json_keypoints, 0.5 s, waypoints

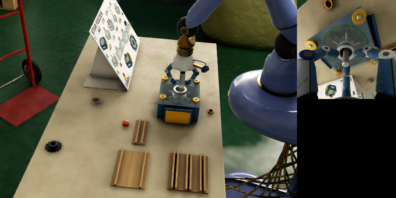R 412 68 107, 1 0 -100, 72 69 1, 39, tips 0 -28 132, 24 14 132, -24 14 133. Base. Camera 187 1270 980, 22 -76 -61, -95 -31 4
{"arm": {"points": [411.1, 67.8, 227.0, 390.4, 47.5, 106.8, 433.2, 88.5, 107.1], "thumb": [0.0, -27.8, 132.0], "index": [24.0, 13.7, 132.1], "middle": [-23.9, 13.6, 132.5]}, "base": [0.0, 0.0, 0.000]}

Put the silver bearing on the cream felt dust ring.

{"arm": {"points": [411.5, 66.5, 293.3, 389.8, 46.8, 173.2, 433.1, 87.2, 173.4], "index": [23.4, 14.3, 132.1], "middle": [-24.0, 13.7, 132.4]}, "base": [-0.1, -0.4, 0.000]}
